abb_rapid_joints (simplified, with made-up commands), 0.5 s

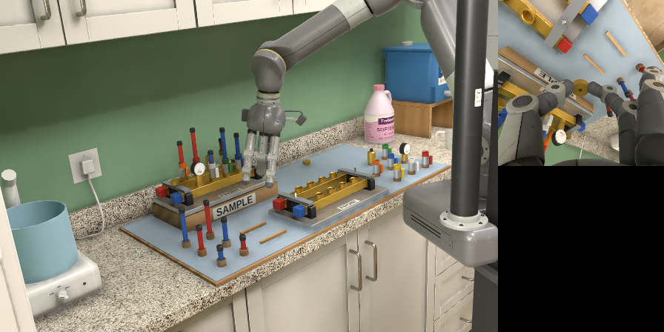R joints -19 21 39 103 -32 62 -109, 404 433 1057, 7 13 -99, -91 42 -1, 20, tips 0 -23 174, 30 101 174, 0 20 176, -30 96 175. Torso joints 752. Camera -887 789 1502, 92 -23 -31, -27 -96 -9
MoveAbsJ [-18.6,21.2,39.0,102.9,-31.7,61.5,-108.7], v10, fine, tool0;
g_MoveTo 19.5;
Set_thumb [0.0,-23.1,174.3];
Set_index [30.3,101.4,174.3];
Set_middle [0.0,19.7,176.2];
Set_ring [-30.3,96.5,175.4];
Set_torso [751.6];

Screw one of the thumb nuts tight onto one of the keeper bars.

MoveAbsJ [-3.8,17.3,43.9,115.0,-24.0,54.0,-136.9], v200, fine, tool0;
g_MoveTo 4.7;
Set_thumb [0.0,1.3,164.2];
Set_index [30.3,107.5,170.1];
Set_middle [0.0,-17.6,157.1];
Set_ring [-30.3,94.5,175.8];
